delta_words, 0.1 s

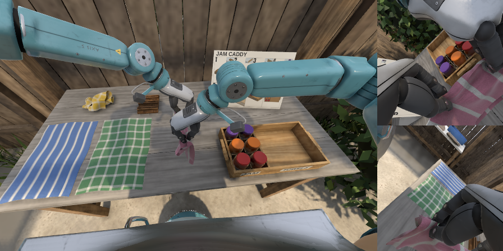R -12 369 227, -2 100 0, -100 -2 -8, 0, tips 13 36 124, 22 49 125, 4 49 126. L -21 369 335, 2 100 0, -100 2 -9, 0, tips 17 -37 125, 22 -51 126, 6 -47 124. Base. Camera 1395, 0 80 60, 100 0 0

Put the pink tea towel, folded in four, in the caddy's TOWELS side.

R right 12 up 17 near 13 tipaway 0t506535483i497478488m501487492 L right 12 up 18 near 13 tipaway 0t503464482i497524487m499508494
